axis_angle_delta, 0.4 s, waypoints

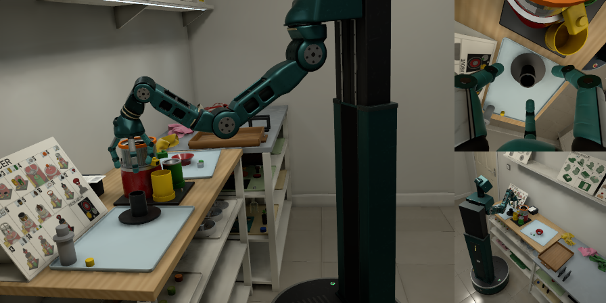R 659 -32 946, 0 0 -100, -87 49 0, 89, tips 0 -59 152, 43 25 152, -43 25 152. Base. Camera 659 1332 1320, -21 -94 -26, -97 24 -9

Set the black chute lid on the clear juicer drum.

position: 0.8 4.3 -4.9; rotation: 0.02 -0.03 -1.00 10.8; gripper: 7.3; thumb: 0.0 1.0 0.0; index: -0.5 -0.2 0.0; middle: 0.6 -0.3 0.0
base: 0.0 0.0 0.0
